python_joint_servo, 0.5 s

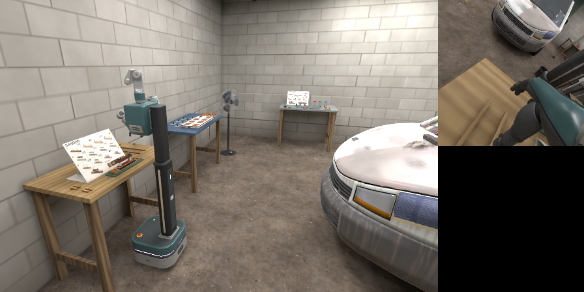R joints 94 62 -110 120 111 -100 -127, 314 -242 153, 0 -5 -100, -100 -10 1, 96, tips 15 -11 123, 23 105 125, 6 103 126, -10 40 66, -21 39 59. Torso joints 785. Base. Camera -1025 1471 768, 29 -90 -33, -95 -30 0
arm.servo_j([1.647, 1.082, -1.919, 2.095, 1.943, -1.752, -2.220])
arm.gripper.move(0.096)
arm.move_thumb(0.015, -0.011, 0.123)
arm.move_index(0.023, 0.105, 0.125)
arm.move_middle(0.006, 0.103, 0.126)
arm.move_ring(-0.010, 0.040, 0.066)
arm.move_little(-0.021, 0.039, 0.059)
torso.move(0.785)
base.move(0.000, 0.000, 0.000)

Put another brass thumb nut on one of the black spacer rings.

arm.servo_j([1.621, 1.110, -1.916, 1.958, 1.929, -1.746, -2.284])
arm.gripper.move(0.071)
arm.move_thumb(0.015, 0.007, 0.124)
arm.move_index(0.024, 0.089, 0.126)
arm.move_middle(0.006, 0.093, 0.125)
